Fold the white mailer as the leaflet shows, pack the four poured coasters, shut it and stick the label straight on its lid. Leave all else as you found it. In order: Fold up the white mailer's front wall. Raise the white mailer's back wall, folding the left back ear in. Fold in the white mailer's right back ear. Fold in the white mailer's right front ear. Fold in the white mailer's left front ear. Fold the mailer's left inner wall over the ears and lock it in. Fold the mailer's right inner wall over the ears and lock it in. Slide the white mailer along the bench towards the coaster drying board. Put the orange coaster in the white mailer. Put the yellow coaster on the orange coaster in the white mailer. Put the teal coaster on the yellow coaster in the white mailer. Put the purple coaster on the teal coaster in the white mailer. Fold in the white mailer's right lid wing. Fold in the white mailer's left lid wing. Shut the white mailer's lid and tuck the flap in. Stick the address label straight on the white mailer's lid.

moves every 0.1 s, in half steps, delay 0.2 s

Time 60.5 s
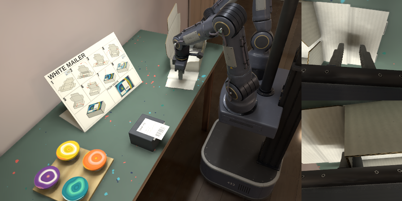C543 R543719595457589513470500404003e624612584 L520713513500599513469513406041e557608455

L490504485
hold
hold
L507514501500496500500
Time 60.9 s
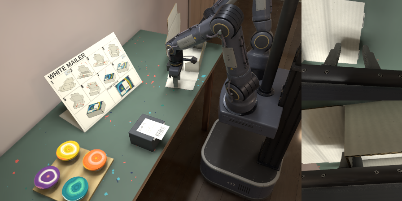C543 R543719595457589513470500404003e624612584 L515715505503600507469508405046e555609455

L513528500
L512528503
L507518505
L503510507
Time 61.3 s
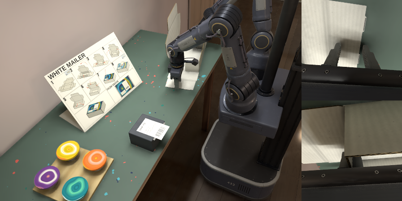C543 R543719595457589513470500404003e624612584 L516719505503600507471508405046e554609456

L503504510
L503502512
L504502513
hold
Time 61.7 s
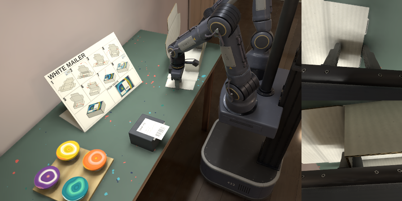C543 R543719595457589513470500404003e624612584 L517720506502600507471507404047e553609458

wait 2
L504500509
L504496509
L504484509
L503470512
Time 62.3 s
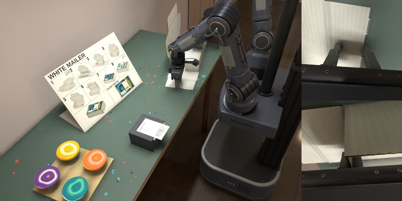C543 R543719595457589513470500405003e624612584 L517720506502600506471506404048e553609459

L506456517
L507446523
L512446534
L514452542
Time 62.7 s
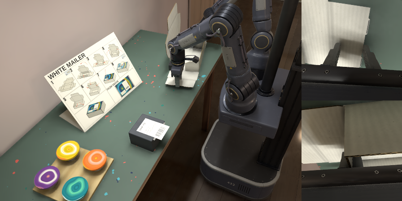C543 R543719595457589513470500405003e624612584 L517715507502600506471506404048e555609456

L515466550
L512484543504500500467
L491494509507500501500
L466500467512500503500
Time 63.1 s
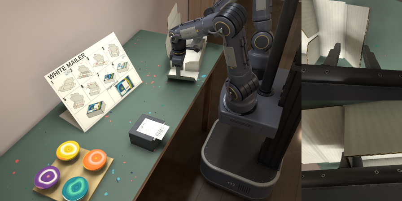C543 R543719595457589513470500405003e624612584 L519705514502600506471506404048e558608455

L454500442514500502500
L453502436512500503500
L455516439511500504500
L460528444509500505500
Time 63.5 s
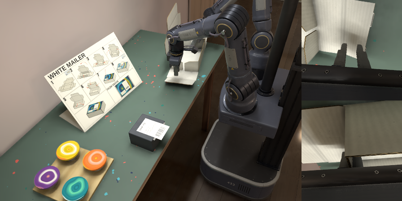C543 R543719595457589514470500405003e624612584 L514704510501599512471512405014e559608451

L475522466
hold
L500500500
hold
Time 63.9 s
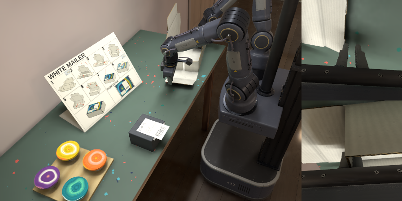C543 R543719595457589514470500405003e624612584 L506708499498598519471517406014e559609447

L500506500
L495540503496502502500
L491568509495502503500
L500526538506502504500
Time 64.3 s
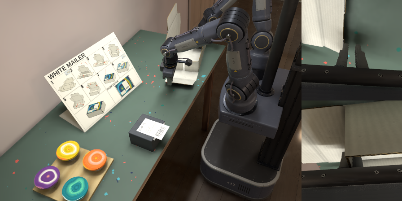C543 R543719595457589514470500405003e624612584 L505709499498598518471517406014e559609447

L515460564520502506525
L522430574525504506500
L525436575522504505540
L523440571520504508540
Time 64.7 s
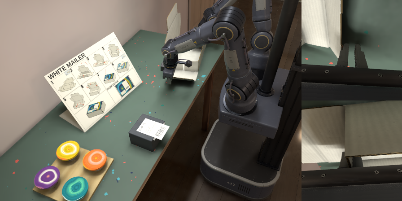C543 R543719595457589514470500405003e624611584 L506710507495597525469523408014e556609450

L525446570514502515540
L524458573504500518540
L525470579493498519531
L523488580489496519500
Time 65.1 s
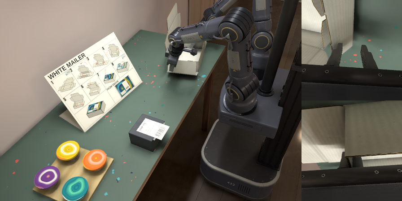C543 R543719595457589513470500404003e624612584 L511699522488592536465530411046e561608447

L525504579486494518500
L522518565485492519500e503494585
L520528550480490519492e513498591
L516534528479490517500e514502580
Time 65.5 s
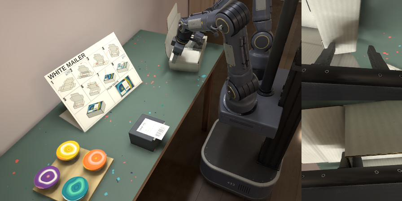C543 R543719595457589514470500405003e624612584 L516697538474593527465517408070e560607456

L514540511481492516482
L511542504491496513500
L506546499498498510490
L502548499501500506500
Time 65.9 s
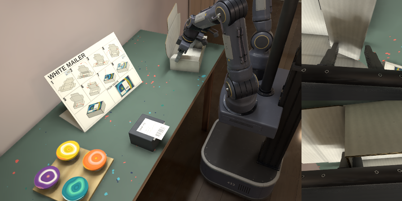C543 R543719595457589513471500404003e624612584 L519704544461591513470501405052e563607474

L502548499502500504500
L502542499502500504500
L504536498
L504520498
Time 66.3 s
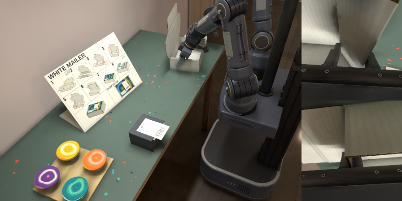C543 R543719595457589513470500405003e624612584 L520713544456589513471500404046e565608481

L502508499500500500500
hold
hold
L498506492502500499490
L496506487502500499490
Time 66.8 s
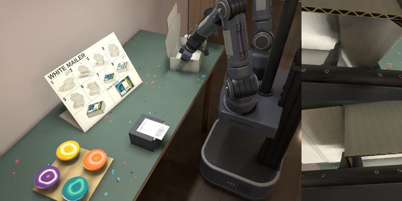C543 R543719595457589513470500405003e624612584 L520716544455588513470499404047e566609485

L495506480500500500490
L491508478
L492508479
L490508485504502503461
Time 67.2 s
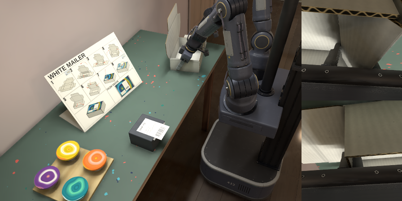C543 R543719594456589513471500404003e624612584 L520717543456589513470499404043e566609484

hold
hold
L496504502
hold
